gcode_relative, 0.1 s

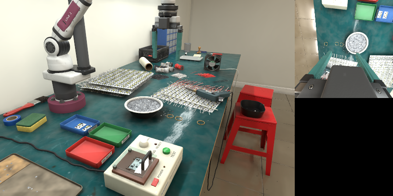R -86 476 273, 0 0 -100, 0 -100 0, 80. Camera 591 738 417, -82 -41 -40, -45 89 0

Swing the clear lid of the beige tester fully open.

G91 G1 X7.5 Y1.8 Z-2.0 A0.4 B-0.3 C0.0 S40.0
